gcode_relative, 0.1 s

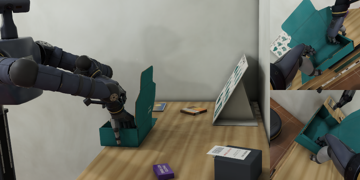R 558 -115 27, 7 -14 -99, 4 99 -14, 32, tips 15 23 125, 21 70 125, 4 71 125, -12 71 121, -28 72 109. L 476 51 128, 14 -2 -99, -98 13 -14, 70, tips 15 -4 125, 21 -89 126, 4 -89 125, -13 -90 122, -28 -91 108. Base. Camera 975 -1390 510, -26 94 -21, 97 25 -6

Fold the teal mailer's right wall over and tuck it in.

T1 G91 G1 X-1.1 Y0.5 Z1.2 A0.0 B0.0 C0.0 S32.4
T2 G91 G1 X-0.9 Y0.2 Z0.3 A0.0 B0.0 C0.0 S69.6
